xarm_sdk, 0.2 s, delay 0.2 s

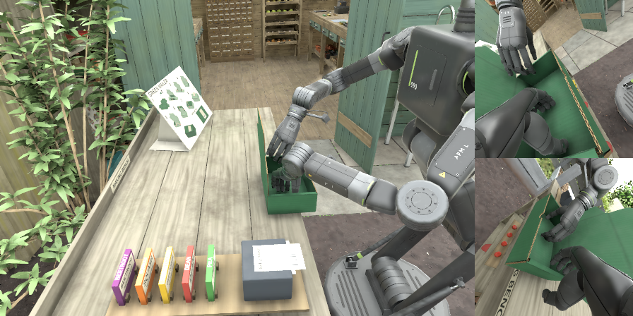R 463 -109 933, 39 -13 -91, 29 96 -1, 50, tips 16 17 124, 25 84 125, 4 81 125, -15 81 122, -31 105 102. L 452 67 878, 2 3 -100, -15 99 3, 71, tips 15 -4 124, 21 -90 125, 4 -90 125, -12 -90 122, -28 -92 108. Base. Camera 590 888 1519, 3 -86 -51, -100 0 -5
right.set_servo_cartesian([463.4, -109.1, 933.0, -179.4, 24.5, 163.6])
right.set_gripper_position(447)
right.move_thumb(15.5, 17.2, 123.8)
right.move_index(24.7, 83.8, 125.2)
right.move_middle(3.9, 81.5, 125.0)
right.move_ring(-15.0, 80.7, 121.7)
right.move_little(-30.7, 104.6, 102.0)
left.set_servo_cartesian([452.3, 67.0, 878.4, 178.2, 1.2, -171.1])
left.set_gripper_position(627)
left.move_thumb(15.1, -4.0, 124.1)
left.move_index(21.2, -89.8, 125.2)
left.move_middle(4.3, -89.8, 125.1)
left.move_ring(-12.3, -89.9, 121.6)
left.move_little(-27.7, -91.6, 108.3)
base.move(0.0, 0.0, 0.0)

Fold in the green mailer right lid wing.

right.set_servo_cartesian([453.1, -135.8, 964.2, -183.3, 15.1, 147.3])
right.set_gripper_position(633)
right.move_thumb(14.8, 4.6, 124.4)
right.move_index(20.9, 93.2, 125.7)
right.move_middle(3.9, 89.2, 125.0)
right.move_ring(-12.7, 90.0, 121.8)
right.move_little(-28.7, 104.6, 102.0)
left.set_servo_cartesian([448.3, 71.1, 860.8, 174.9, 0.3, -171.3])
left.set_gripper_position(670)
left.move_thumb(15.1, -4.6, 124.0)
left.move_index(21.7, -88.3, 125.8)
left.move_middle(2.5, -100.4, 127.2)
left.move_ring(-12.4, -89.8, 121.6)
left.move_little(-27.6, -91.8, 108.3)
base.move(0.0, -0.2, 0.0)
